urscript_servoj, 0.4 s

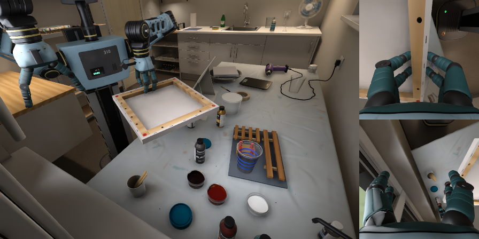R joints 139 33 -126 67 128 -101 -65, 524 -264 408, 0 0 -100, 0 100 0, 112, tips 19 -66 131, 19 66 131, -19 66 131, -19 -66 131. L joints 120 22 -104 87 117 -90 56, 472 55 300, 0 0 -100, -99 11 0, 21, tips 18 19 130, 19 -19 131, -19 -19 131, -19 18 130. Torso joints 646. Base. Camera 1101 -270 602, -65 50 -57, 64 76 -6
servoj([2.4174, 0.5786, -2.1964, 1.1699, 2.2266, -1.7645, -1.1384]) # right
rq_move(0) # right
set_thumb([0.019, -0.066, 0.131]) # right
set_index([0.019, 0.066, 0.131]) # right
set_middle([-0.019, 0.066, 0.131]) # right
set_ring([-0.019, -0.066, 0.131]) # right
servoj([2.0904, 0.3760, -1.8104, 1.5182, 2.0484, -1.5669, 0.9688]) # left
rq_move(206) # left
set_thumb([0.018, 0.019, 0.130]) # left
set_index([0.019, -0.019, 0.131]) # left
set_middle([-0.019, -0.019, 0.131]) # left
set_ring([-0.019, 0.018, 0.130]) # left
set_torso([0.646])
set_base([0.000, 0.000, 0.0000])

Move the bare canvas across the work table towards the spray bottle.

servoj([2.4180, 0.5795, -2.1964, 1.1718, 2.2265, -1.7636, -1.1376]) # right
servoj([2.0758, 0.2072, -1.8662, 1.6218, 2.0538, -1.3796, 1.5076]) # left
rq_move(240) # left
set_thumb([0.019, -0.014, 0.113]) # left
set_index([0.019, 0.032, 0.079]) # left
set_middle([-0.019, 0.032, 0.082]) # left
set_ring([-0.019, -0.031, 0.090]) # left
set_base([0.000, 0.000, 0.0001])
